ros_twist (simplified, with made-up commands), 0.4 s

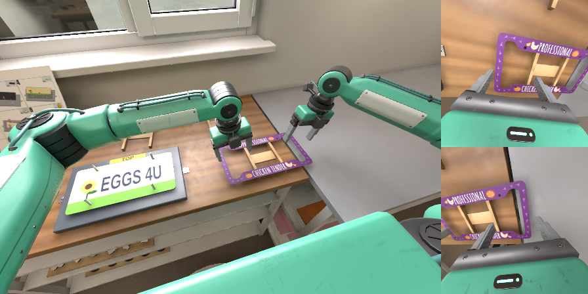R 482 -412 72, 0 17 -98, -1 -98 -17, 92. L 481 -172 70, 1 -18 -98, 1 -98 18, 92. Base. Head -16 48. Camera 130 -24 521, 64 -18 -75, -28 -96 0

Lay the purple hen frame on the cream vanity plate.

right_twist: {linear: {x: -0.003, y: 0.012, z: -0.037}, angular: {x: 0.00, y: -0.02, z: 0.02}}
right_gripper: {position: 0.092}
left_twist: {linear: {x: -0.003, y: 0.005, z: -0.038}, angular: {x: 0.00, y: 0.00, z: 0.00}}
left_gripper: {position: 0.092}
cmd_vel: {linear: {x: 0.000, y: 0.000}, angular: {z: 0.000}}
head: {pan: 0.00, tilt: 0.00}
